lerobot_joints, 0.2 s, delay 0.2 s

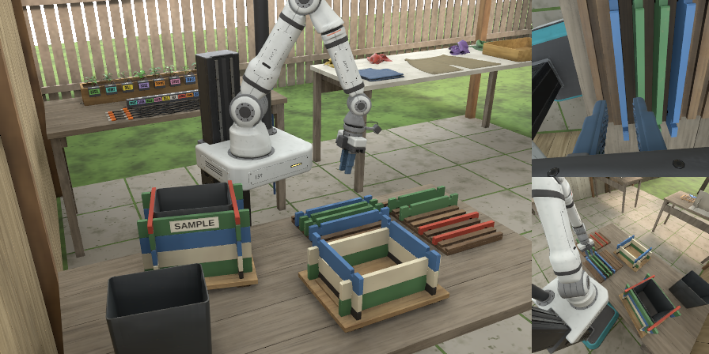R joints -45 24 135 -13 31 -23, 312 216 189, -3 -19 -98, 98 -18 0, 24. Torso joints 597. Base. Camera 1488 -856 880, -77 49 -41, 55 83 -3
{"j1.pos": -44.9, "j2.pos": 23.6, "j3.pos": 134.9, "j4.pos": -12.7, "j5.pos": 31.2, "j6.pos": -23.2, "grip.pos": 22, "t1.pos": 597.1, "forward.pos": 0.0, "left.pos": 0.0, "turn_left.pos": 0.0}

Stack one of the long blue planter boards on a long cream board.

{"j1.pos": -44.1, "j2.pos": 26.9, "j3.pos": 136.0, "j4.pos": -14.7, "j5.pos": 26.9, "j6.pos": -21.7, "grip.pos": 22, "t1.pos": 597.1, "forward.pos": -0.2, "left.pos": 0.0, "turn_left.pos": 0.0}
